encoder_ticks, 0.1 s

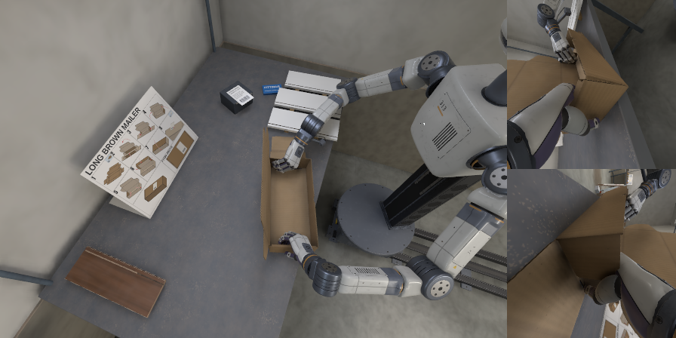R joints 39 30 -50 98 41 -47 -49, 626 -70 20, 68 -8 -73, 12 99 0, 0, tips 15 38 124, 21 50 125, 4 50 124, -12 48 122, -28 48 109. L joints 38 36 -20 73 84 -77 -104, 642 277 30, 51 -12 -85, 16 99 -5, 22, tips 15 -35 125, 21 -73 125, 4 -71 125, -13 -67 122, -28 -63 110. Torso joints 651. Base. Camera 779 490 982, -4 -50 -86, -100 9 0
2487,2390,1482,3160,2516,1509,1495,0,15,38,124,21,50,125,4,50,124,-12,48,122,-28,48,109,2479,2456,1825,2880,3001,1173,865,22,15,-35,125,21,-73,125,4,-71,125,-13,-67,122,-28,-63,110,651,0,0,2048

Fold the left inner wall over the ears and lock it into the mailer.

2484,2392,1479,3155,2521,1511,1492,0,20,67,110,19,33,116,5,45,121,-12,45,120,-28,47,109,2481,2454,1823,2877,3000,1172,866,0,19,-65,109,20,-56,121,5,-62,122,-13,-64,121,-28,-69,110,651,0,0,2048
